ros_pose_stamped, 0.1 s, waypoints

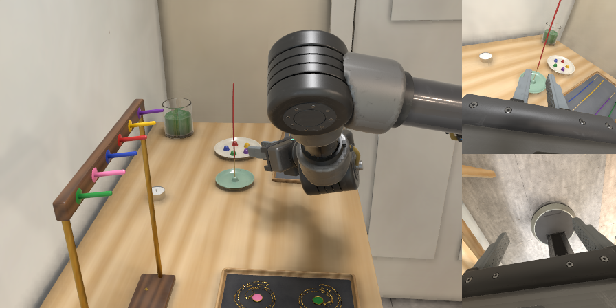R 450 81 245, 0 0 -100, 0 -100 0, 110. L 341 702 117, 68 67 -29, 70 -71 0, 26. Camera -597 638 579, 89 12 -45, 11 -99 -4
right_pose: {position: {x: 0.4498, y: 0.0806, z: 0.2448}, orientation: {x: 1.000, y: 0.000, z: 0.000, w: 0.000}}
right_gripper: {position: 0.1100}
left_pose: {position: {x: 0.3412, y: 0.7018, z: 0.1173}, orientation: {x: -0.744, y: -0.305, z: -0.549, w: 0.226}}
left_gripper: {position: 0.0259}

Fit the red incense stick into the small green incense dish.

finished: true
